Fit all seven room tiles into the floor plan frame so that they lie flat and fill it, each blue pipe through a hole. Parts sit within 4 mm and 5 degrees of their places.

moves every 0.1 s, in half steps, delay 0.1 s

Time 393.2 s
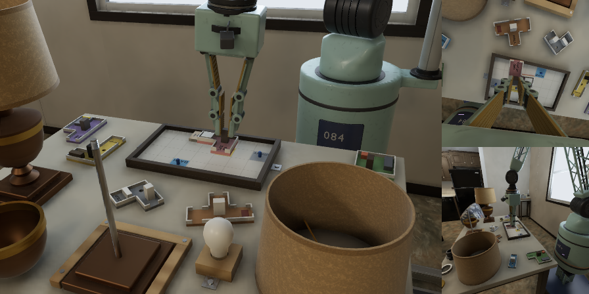C529 R500593438494600504402493519015e546406478

R429500530509428500500
R428502531511426501500
R425502532511426504500
R423504533511424504500
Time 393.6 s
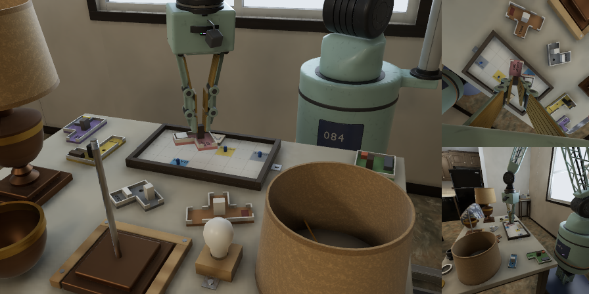C529 R485593444494600505405496468015e538408480

R421506532511422506500
R424506531511424506500
R429506530510430508500
R438508525508438507500
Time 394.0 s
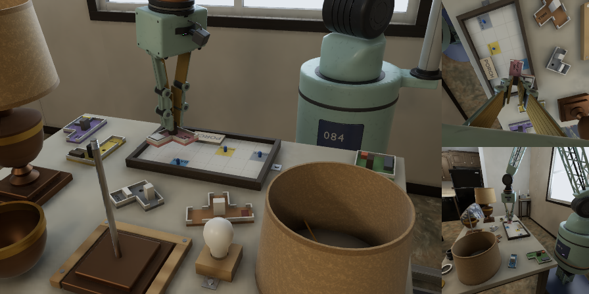C529 R469594450489599506436498423015e530410482

R456518517505456507500
R475524509503474506500
R491528504
R499524502
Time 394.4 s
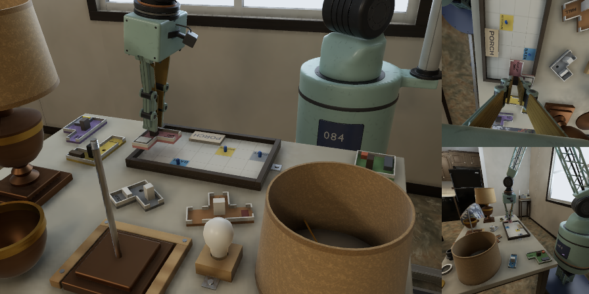C529 R459597454484599505465499406015e524413483

R501514498
hold
hold
hold
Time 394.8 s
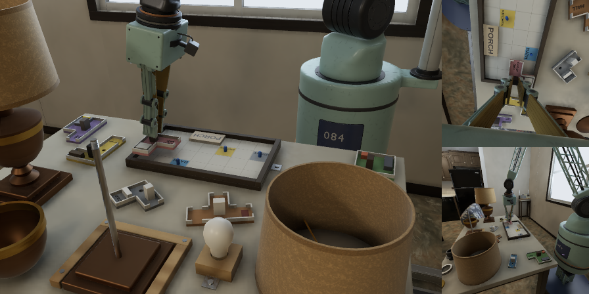C529 R459600454483598506466500406015e522414481

R500508500
R500516500
R500518500
R500512500500498500500
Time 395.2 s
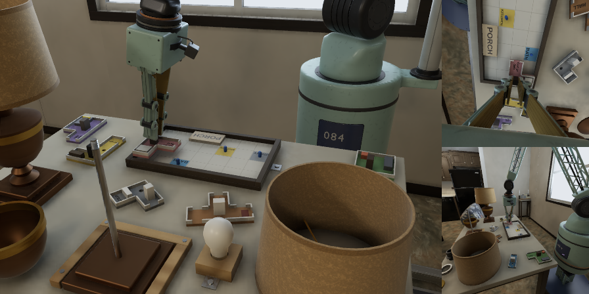C529 R459603454483598506466500406015e520416480

R497510501
R496512500
R496512500
R498510499
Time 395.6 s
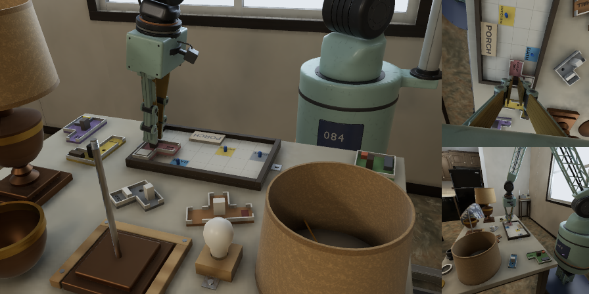C529 R459605454483598506467500406015e519417479

hold
hold
R499502502498500499513
hold
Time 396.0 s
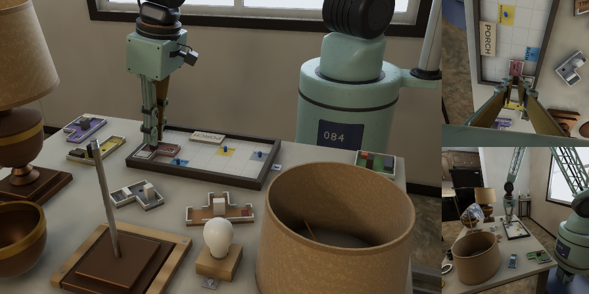C529 R459606454483598506466500406015e518417479

R500502500500500500500
hold
hold
hold
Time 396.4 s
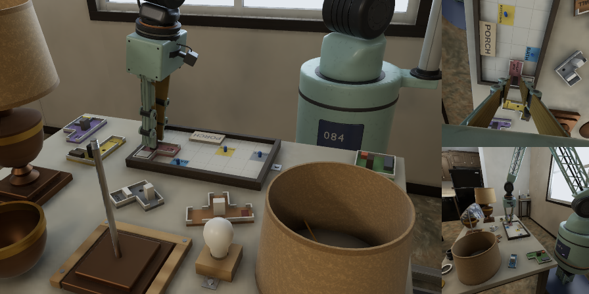C529 R459606454484599505467500406028e517418479

R500498500
R500488500
R499478502
R495460504499504497500
R488452509499510497500
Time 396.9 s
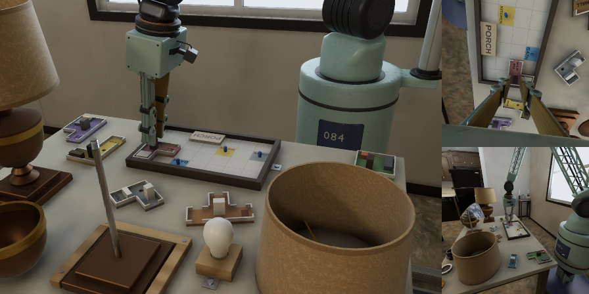C529 R459604454483598505467499406028e519416480

R470458525498526492500
R453472540493544487500
R433484555489558483500
R427486563485568482500
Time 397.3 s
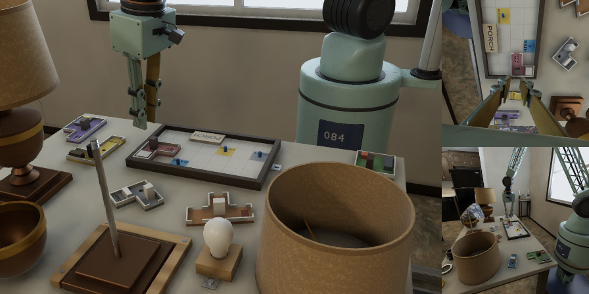C529 R453595459490599505450499413028e520414487

R421488566484572484500
R420490568483572486500
R418496567481572489500
R420498568479572493500
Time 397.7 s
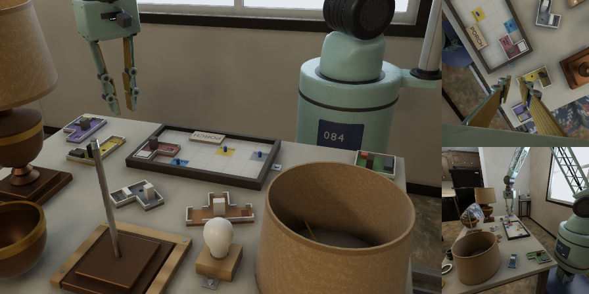C529 R437592471503600495414500448028e507418499

R421502566479572497500
R421504566478572502500
R425508562479566505500
R433508557481560506500
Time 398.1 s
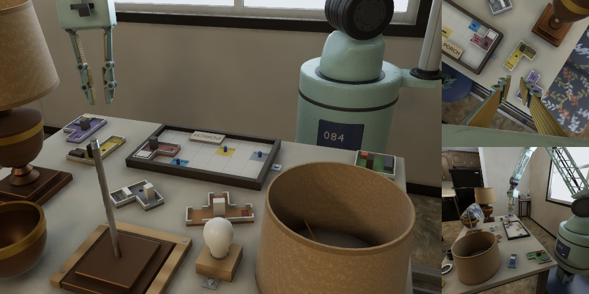C529 R420593485501598478400501498028e497422514

R449512538487544507500
R470520522493528505500
R486524504
R496522495501504503500
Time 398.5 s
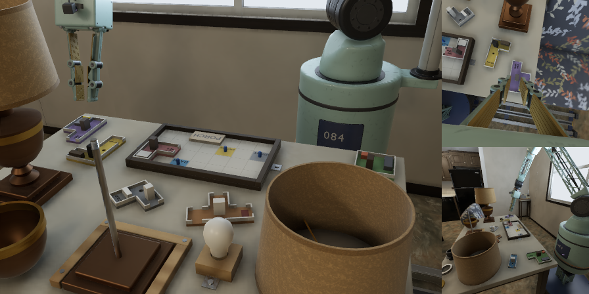C529 R409595493491595469405501531028e492425523

R499512493
hold
hold
hold
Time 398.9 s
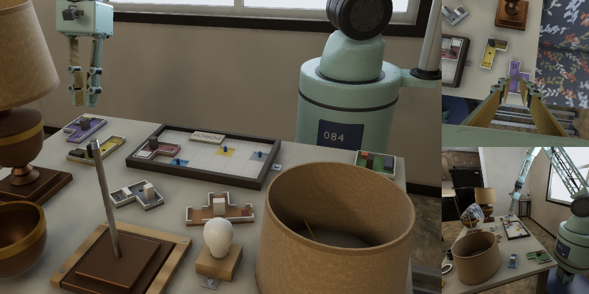C529 R408598493490594469405500532028e491426522

R497516496
R496530491
R495540488
R498538487
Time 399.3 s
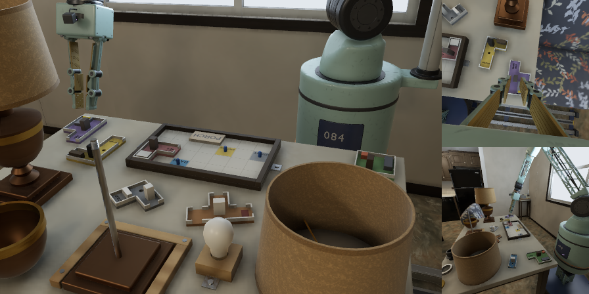C529 R408601492490595469405500532028e489428522

R497532489
R498524492501500503472
hold
R499502497
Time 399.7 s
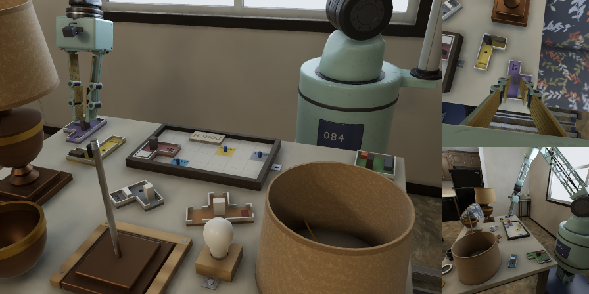C529 R407608490490595469405500532028e485432520

hold
hold
hold
R499498502
R499490502
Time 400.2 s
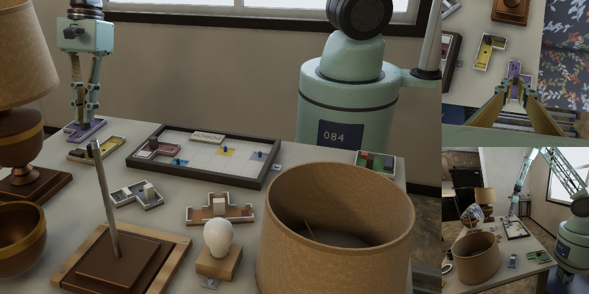C529 R407608489489595469405499532013e485432520

R502476501
R506456497500502500500
R514440492500506500500
R536438476501516498500
